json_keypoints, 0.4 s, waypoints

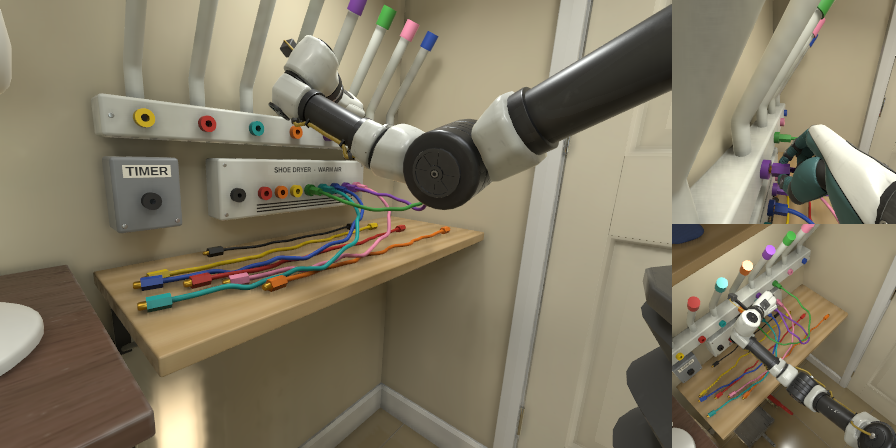R 584 -603 1036, 43 -56 -71, -49 -80 33, 1, tips 8 38 122, 15 62 125, 7 45 62, -10 43 55, -22 42 51. Base. Camera 258 113 979, 40 -90 -20, -91 -41 3
{"arm": {"points": [532.8, -536.1, 1121.1, 589.3, -594.6, 1032.2, 579.0, -611.4, 1039.2], "thumb": [8.0, 37.9, 122.4], "index": [15.3, 62.3, 125.0], "middle": [6.6, 45.4, 62.2], "ring": [-9.9, 43.3, 55.5], "little": [-21.8, 42.0, 50.6]}, "base": [0.0, 0.0, 0.000]}

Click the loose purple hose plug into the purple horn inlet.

{"arm": {"points": [539.6, -537.6, 1117.7, 596.9, -595.4, 1029.0, 587.2, -611.7, 1035.6], "thumb": [18.7, 71.1, 105.3], "index": [22.6, 26.3, 105.8], "middle": [6.6, 45.5, 62.2], "ring": [-10.0, 43.2, 56.2], "little": [-22.2, 42.0, 50.5]}, "base": [0.7, 0.5, 0.001]}
